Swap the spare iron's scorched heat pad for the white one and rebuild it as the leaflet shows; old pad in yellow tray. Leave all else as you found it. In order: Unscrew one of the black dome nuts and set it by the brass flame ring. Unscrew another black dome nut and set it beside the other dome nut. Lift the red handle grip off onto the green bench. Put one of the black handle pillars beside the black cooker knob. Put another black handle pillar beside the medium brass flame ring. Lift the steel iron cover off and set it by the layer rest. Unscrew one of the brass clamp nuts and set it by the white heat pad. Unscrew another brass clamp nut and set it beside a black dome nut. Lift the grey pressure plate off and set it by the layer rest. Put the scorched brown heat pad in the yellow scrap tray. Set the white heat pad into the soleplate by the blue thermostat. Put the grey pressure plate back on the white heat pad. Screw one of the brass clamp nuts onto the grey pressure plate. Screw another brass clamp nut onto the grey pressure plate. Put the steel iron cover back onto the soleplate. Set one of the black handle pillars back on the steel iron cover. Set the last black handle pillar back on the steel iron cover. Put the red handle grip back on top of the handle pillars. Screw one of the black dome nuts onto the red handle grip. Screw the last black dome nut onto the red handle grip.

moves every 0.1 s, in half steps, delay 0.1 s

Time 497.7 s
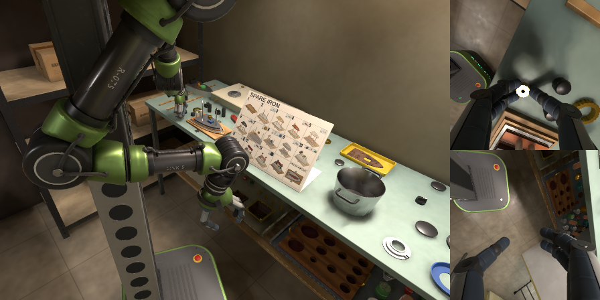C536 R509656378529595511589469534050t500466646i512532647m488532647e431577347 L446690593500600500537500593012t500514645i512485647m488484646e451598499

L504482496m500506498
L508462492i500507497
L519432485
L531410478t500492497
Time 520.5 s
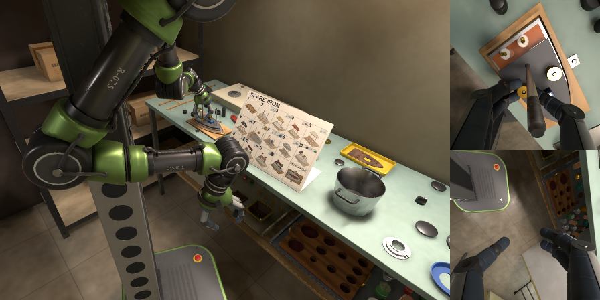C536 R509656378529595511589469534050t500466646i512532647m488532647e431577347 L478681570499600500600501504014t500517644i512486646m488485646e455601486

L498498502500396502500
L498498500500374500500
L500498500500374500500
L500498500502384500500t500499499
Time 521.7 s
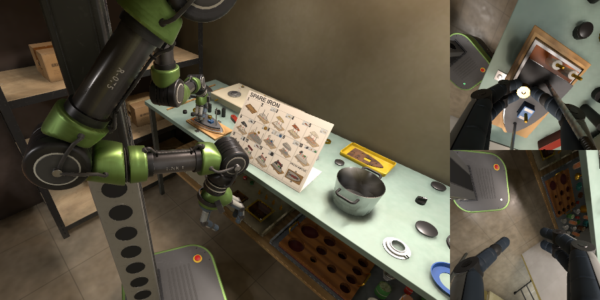C536 R509656378529595511589469534050t500466646i512532647m488532647e431577347 L477680570499600499542501591013t500516644i512488646m488485646e455601474

L504500498500610498500t500495499i500505499m500506499
L504498498500622498500
L502498498500630498500t500494498i500506498m500506498
L502498500500618498500t500496499i500504499m500503499
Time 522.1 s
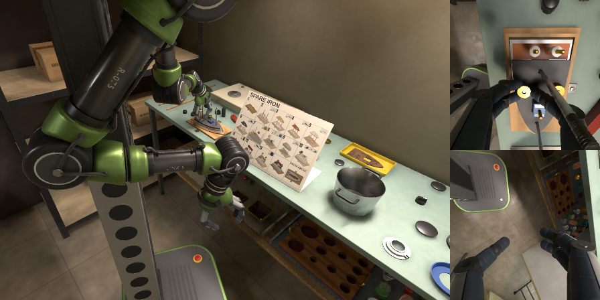C536 R509656378529595511589469534050t500466646i512532647m488532647e431577347 L477680570498600499589502546013t500517644i512487646m488486646e455601481

L502500500500580498500t500499500i500501500m500501500
L502500500500526498500t500501500i500499500m500498500
L500500500500460500500t500502500i500499500m500498500
L500500502500408500500
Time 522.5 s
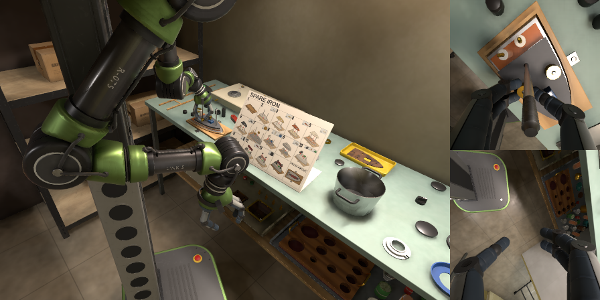C536 R509656378529595511589469534050t500466646i512532647m488532647e431577347 L478680570499600500600501507015t500517644i512486647m488485646e455601485

L500500500500378500500
L500498500502372500500
L500498500502380500500t500499499i500500499
L500498500502390500500t500497499
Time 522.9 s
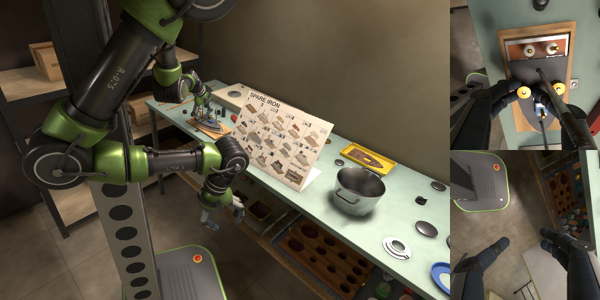C536 R509656378529595511589469534050t500466646i512532647m488532647e431577347 L477681570499600498573502569017t500519644i512486646m488483646e455601476

L500498502504416500500t500498501i500499500m500504500
L502498502504452500500t500504502
Lt500503501m500499500
Lt500498499i500504499m500504498
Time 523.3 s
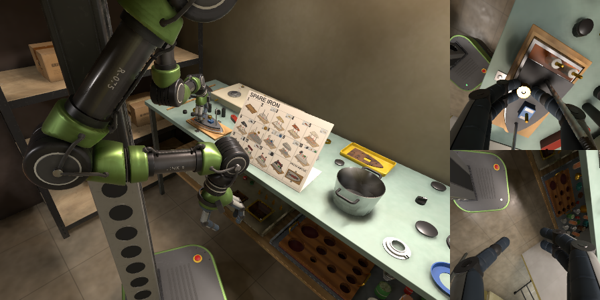C536 R509656378529595511589469534050t500466646i512532647m488532647e431577347 L477680570500600499535501594018t500519645i512484646m488484647e454601473

L500500500500518500500t500491496i500508497m500508496
L500500500500550500500t500487495i500511496m500511496
L502498500500582500500
L502498500500606500500
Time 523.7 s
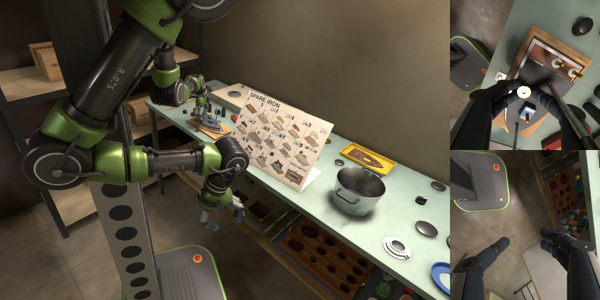C536 R509656378529595511589469534050t500466646i512532647m488532647e431577347 L477681570499600499550501587014t500517644i512486646m488485646e455601474

L502498500500620498500
L502498500500628498500
L502498500500626498500t500492498i500507498m500507498
L502498500500592498500t500497499i500503499m500503499
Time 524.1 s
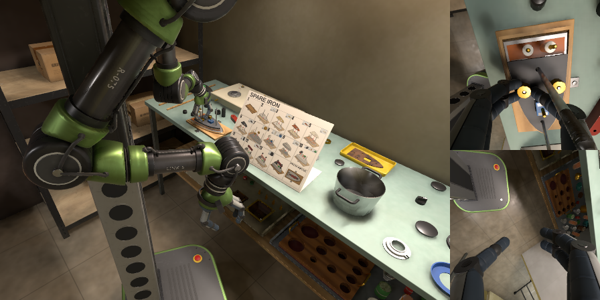C536 R509656378529595511589469534050t500466646i512532647m488532647e431577347 L477681570498600499594502533014t500517644i512486646m488486646e455601483

L502498500500546498500t500501500i500499500m500499500
L500498500500478500500
L500498500500420500500
L498498500500384502500
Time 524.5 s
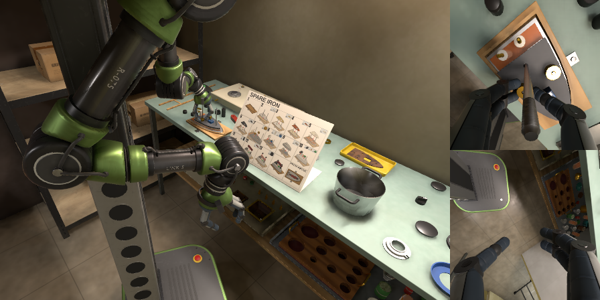C536 R509656378529595511589469534050t500466646i512532647m488532647e431577347 L478681570499600499599501514017t500518644i512485646m488483646e455601484

L500498500500372500500
L500498500502378500500m500502499
L500500500502388500500
L500500502504408500500t500504502i500499501m500504501
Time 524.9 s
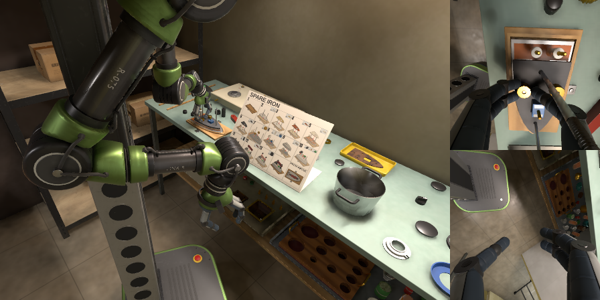C536 R509656378529595511589469534050t500466646i512532647m488532647e431577347 L477680570499600498564502577017t500518644i512485646m488484646e455601475

L502498502504442500500t500500501i500502500m500502500
Lt500494498i500506498m500506498
Lt500488495i500510496m500510495
L500500500500510500500m500509496
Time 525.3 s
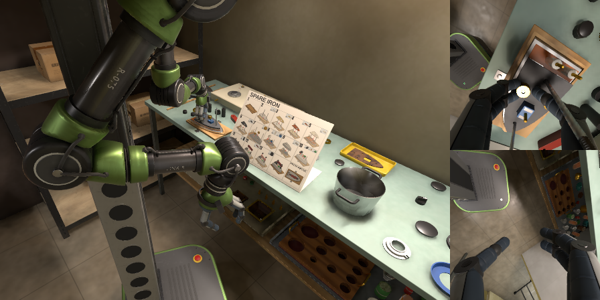C536 R509656378529595511589469534050t500466646i512532647m488532647e431577347 L477680570500600499535501594014t500517644i512486646m488485646e454601473

L500500500498540500500t500491497i500510497m500510497
L500498500498572500500t500493498i500509497m500508497
L502498498500600500500t500492498i500509497m500509497
L502498500500616498500t500491497
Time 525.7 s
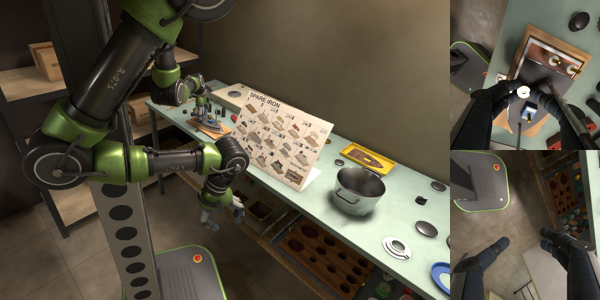C536 R509656378529595511589469534050t500466646i512532647m488532647e431577347 L477681570499600498558502581012t500516643i512487646m488486646e455601475

L502498500500626498500
L502498500500630498500i500509497
L502498498500604498500
L502498500500562498500
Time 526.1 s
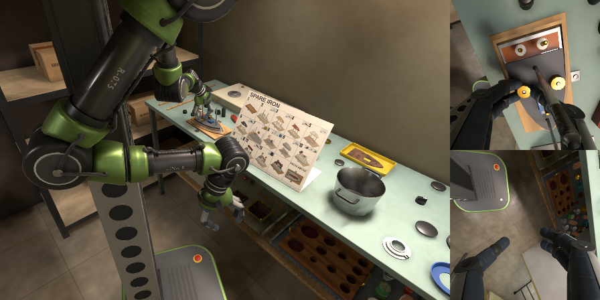C536 R509656378529595511589469534050t500466646i512532647m488532647e431577347 L477681570498600500598502521012t500516643i512487646m488486646e455601485

hold
hold
L500498500
L500498500500500500500
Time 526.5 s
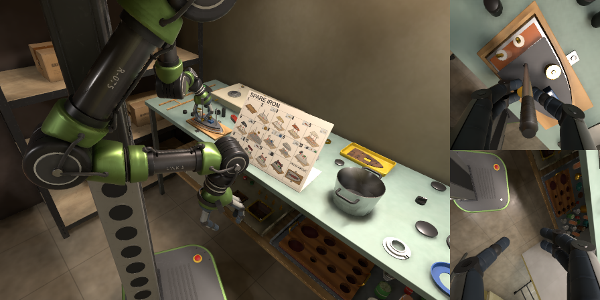C536 R509656378529595511589469534050t500466646i512532647m488532647e431577347 L478681570499600500600501503012t500515643i512487646m488486646e456600487

hold
Lt500495499i500506498m500506499
Lt500494498m500506498
Lt500493498i500507497m500507498
Lt500496499i500504499m500504499
Lt500500499i500500499m500500499
L500500500500474500500t500502500i500498500m500498500
L500500500500430500500
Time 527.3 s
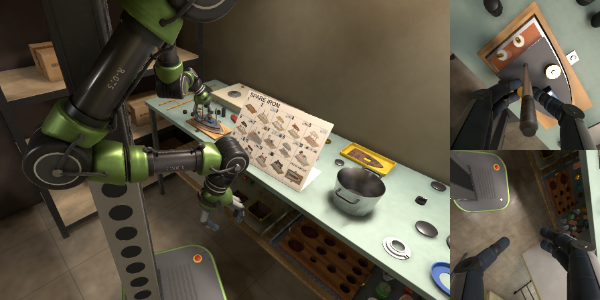C536 R509656378529595511589469534050t500466646i512532647m488532647e431577347 L478680570499600500600501503013t500516644i512486646m488485647e456600487

L500500500500392500500
L500500500500374500500
L500498500502376500500
L500498500502386500500
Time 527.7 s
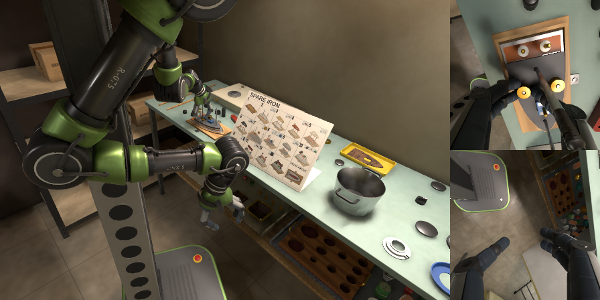C536 R509656378529595511589469534050t500466646i512532647m488532647e431577347 L477681570499600498579502561017t500518644i512485646m488483647e455601477

L500498500502400500500t500500502i500502501
L502500500502430498500t500498502i500504501
Lt500503501
Lt500499499i500502498m500502499
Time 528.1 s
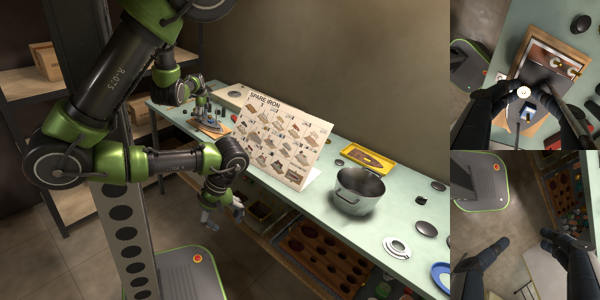C536 R509656378529595511589469534050t500466646i512532647m488532647e431577347 L477680570500600499536501593016t500518646i512485647m488483647e454601473

L502500498500504500500t500494497i500506497m500507498
L502500498500532500500t500488495i500510495m500511496
L502500498498564500500t500488495m500511496
L502500498500592500500t500492497i500508497m500508497
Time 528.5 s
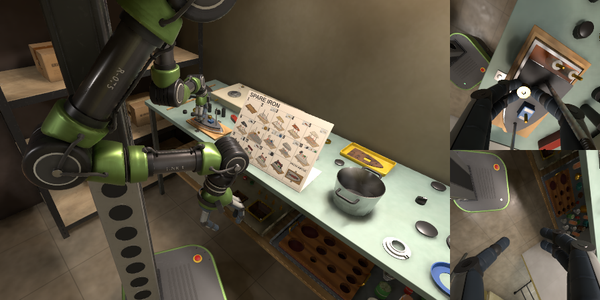C536 R509656378529595511589469534050t500466646i512532647m488532647e431577347 L477681570500600499543501590013t500516644i512487646m488485646e455601474

L502500498500612500500t500493498i500506498m500506498
L502498498500624498500
L502498498500630498500
L502498498500616498500t500495499i500503499m500504499
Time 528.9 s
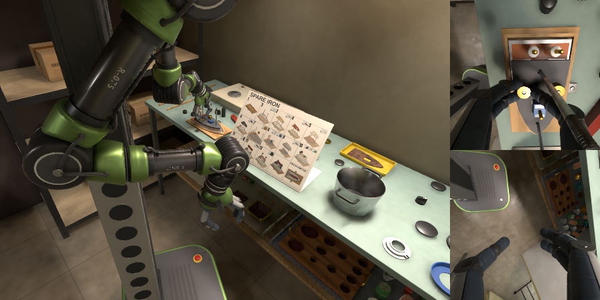C536 R509656378529595511589469534050t500466646i512532647m488532647e431577347 L477681570499600499590502544013t500517644i512488646m488486646e455601482

L502498498500576498500t500499500i500501500m500500499
L502498498500518498500t500501500i500499500m500498500
L500498500500452500500t500502500i500499500m500498500
L498500500500404500500
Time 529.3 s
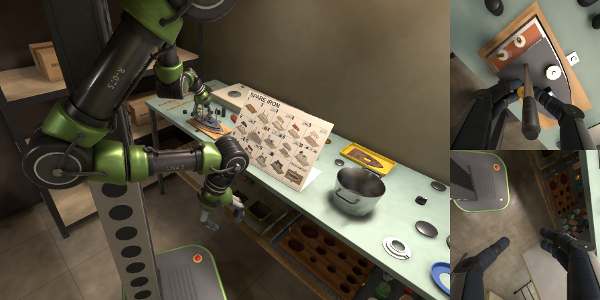C536 R509656378529595511589469534050t500466646i512532647m488532647e431577347 L478681570499600500600501508015t500517645i512486646m488484646e455601485

L498500500500378500500
L500498500500372500500
L500498500502380500500
L500498502502392500500t500502501m500499501
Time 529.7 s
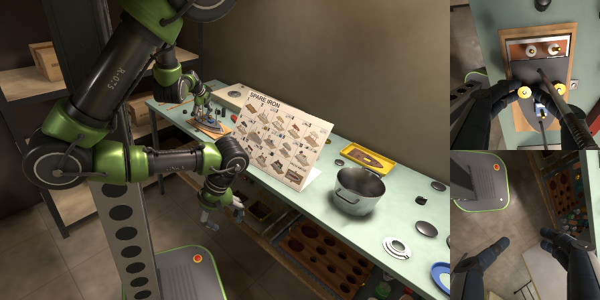C536 R509656378529595511589469534050t500466646i512532647m488532647e431577347 L477681570499600498571502570017t500519645i512486646m488483646e455601476

L502498502504420500500m500504501
L502498502
Lm500505500
Lt500496499i500503499m500503498
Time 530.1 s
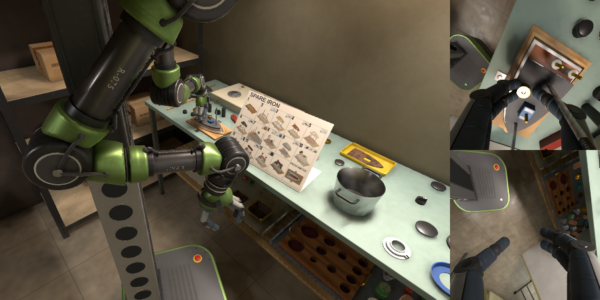C536 R509656378529595511589469534050t500466646i512532647m488532647e431577347 L477680570500600499536501593019t500520645i512485646m488483647e454601473

L502500500498522500500t500491497i500507498m500507497
L502500500498554500500t500486494i500510496m500511495
L502500500500584500500t500488495i500510496
L502500500500606498500t500493498i500507498m500508498
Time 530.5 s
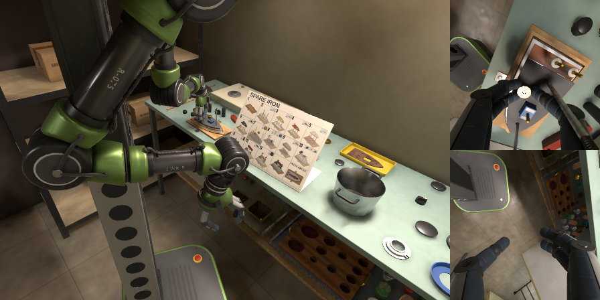C536 R509656378529595511589469534050t500466646i512532647m488532647e431577347 L477681570499600498551502586013t500517644i512487646m488485646e455601474

L502498498500620498500
L502498498500630498500m500507498
L502498498502626498500t500494498i500505498m500505498
L502498498500588498500t500498499i500501499m500501499
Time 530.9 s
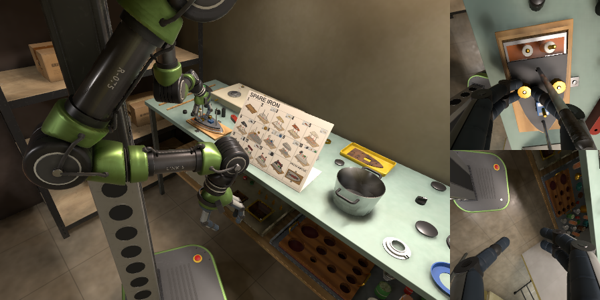C536 R509656378529595511589469534050t500466646i512532647m488532647e431577347 L477681570498600499595502531014t500517645i512488646m488486647e455601484

L502498498500538498500t500500499i500499500m500499500
L502500500500470500500t500502500i500498500m500498500
L500500500500416500500
L500500500500382500500
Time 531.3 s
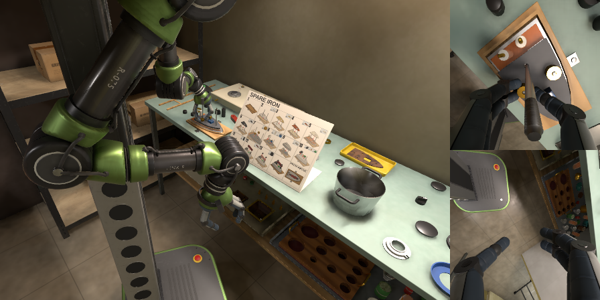C536 R509656378529595511589469534050t500466646i512532647m488532647e431577347 L478681570499600500600501510016t500518644i512486646m488484647e455601486

L500498498500372500500t500499500
L500498500502380500500
L500498500502390500500t500498500
L500498502504410500500t500502501i500499501m500505500
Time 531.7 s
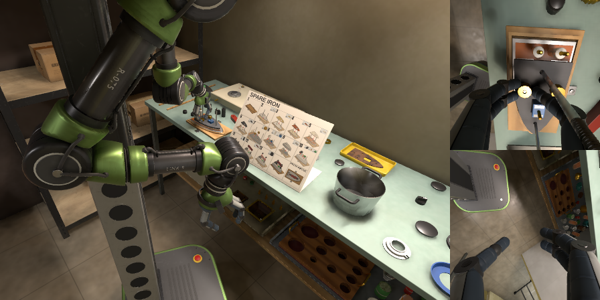C536 R509656378529595511589469534050t500466646i512532647m488532647e431577347 L477681570499600498562502578018t500519645i512485646m488483647e455601475

L500498502504444498500
Lm500505500
Lt500498499i500502499m500502499
L502500500500512500500t500492497i500506497m500506497
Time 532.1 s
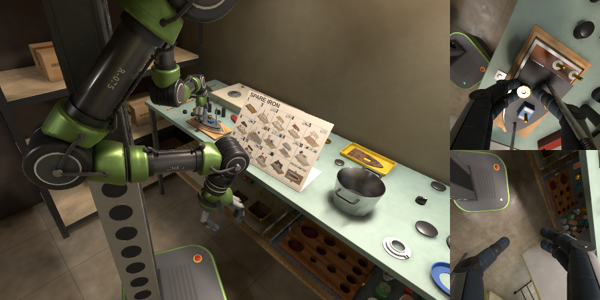C536 R509656378529595511589469534050t500466646i512532647m488532647e431577347 L477680570500600499535501594019t500520645i512484647m488485647e454601473

L502500500498544502500t500487495i500510496m500510495
L502500500498576502500
L502500500500602500500t500494498i500505498m500506497
L502498500500618498500t500494498i500505499m500506498
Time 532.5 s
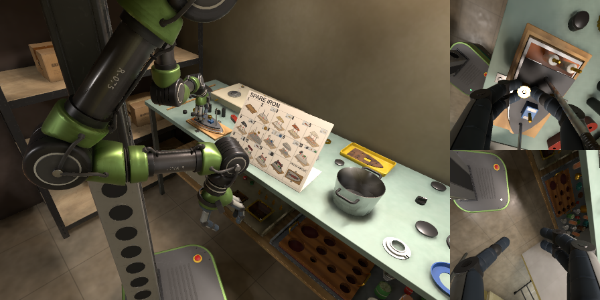C536 R509656378529595511589469534050t500466646i512532647m488532647e431577347 L477681570499600498559502580012t500516644i512487645m488487646e455601475

L502498498500628498500
L502498498500630498500t500493498
L502498498500600498500t500497499i500502499m500503499
L500498500500556498500t500501500i500500499m500500499
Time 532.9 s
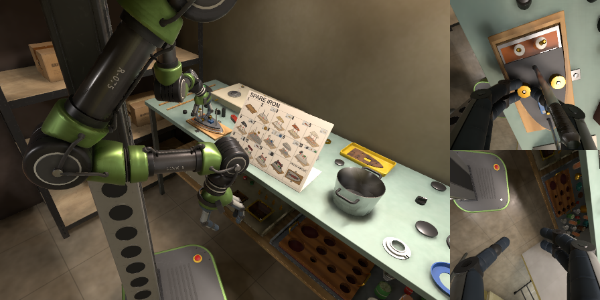C536 R509656378529595511589469534050t500466646i512532647m488532647e431577347 L478681570498600500598502519012t500516644i512487646m488486646e455601485

L500498500500490498500t500502500i500499500m500499500
L500498500500430500500
L500498500500390500500
L500498500500372500500
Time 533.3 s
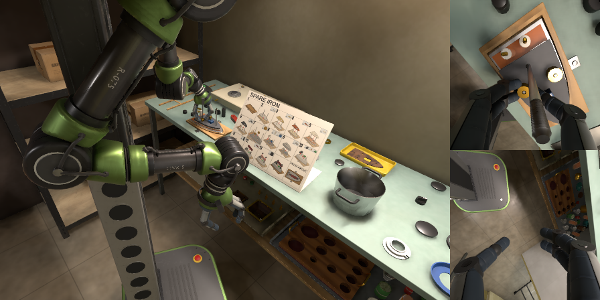C536 R509656378529595511589469534050t500466646i512532647m488532647e431577347 L477681570499600499596501528016t500518644i512486646m488484646e455601482

L500498500502376500500m500501499
L500498500502386500500t500499500i500500499
L500498502504402500500t500503501i500503500m500504500
L502500502502434500500i500503501m500503501
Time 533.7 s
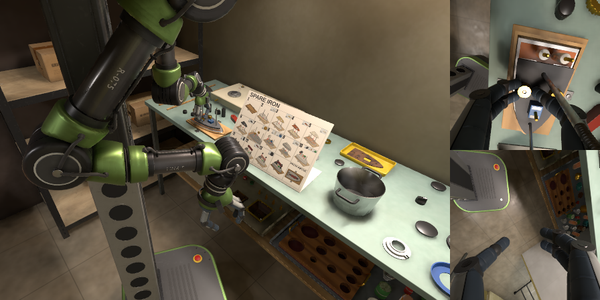C536 R509656378529595511589469534050t500466646i512532647m488532647e431577347 L477681570499600498553502585016t500519644i512486646m488485646e455601474

Li500498501m500498501
Lt500496499i500501499m500502498
L502500500500506500500t500490497i500505497m500507496
L502500498500536500500t500486495i500509496m500511496
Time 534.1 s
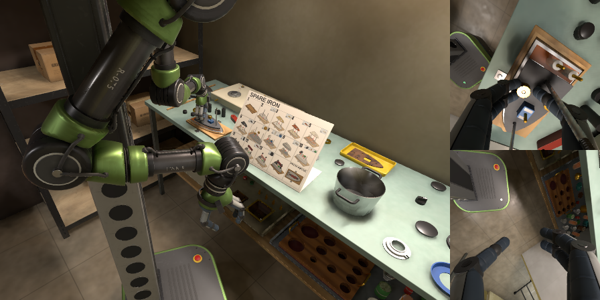C536 R509656378529595511589469534050t500466646i512532647m488532647e431577347 L477680570500600499534501594019t500521645i512485647m488483647e454601473

L502500498500566500500
L502498498500594500500i500509497m500510497
L502498498500612498500
L502498498500624498500t500494499i500505499m500505499
